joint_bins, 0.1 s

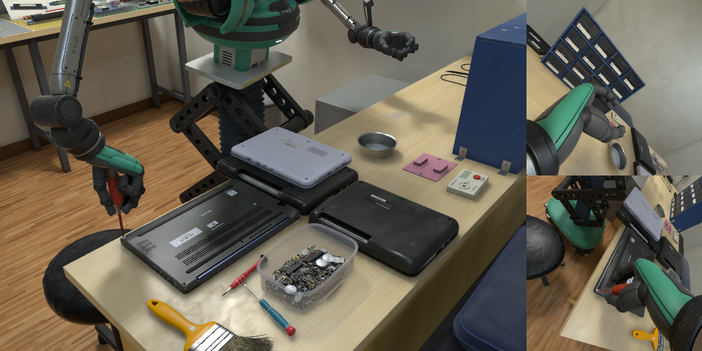R joints 7 125 -79 88 6 61 17, 136 -630 88, 3 -20 -98, 24 95 -19, 9, tips 15 33 124, 24 58 125, 6 56 125, -10 43 56, -22 42 51. L joints -66 59 31 138 41 22 95, 363 212 207, 37 -93 -2, -93 -36 -3, 42, tips 15 -18 124, 23 -75 126, 6 -75 125, -10 -40 66, -21 -39 60. Torso joints 228. Base. Camera 765 -1092 584, -47 72 -51, 84 54 -2

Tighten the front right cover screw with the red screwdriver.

130 130 123 132 140 121 140 2 128 128 128 128 128 128 128 128 128 128 128 128 128 128 128 128 128 128 128 128 128 128 112 128 128 128 128 128 128 128 128 128 128 128 128 128 128 128 128 128 128 128
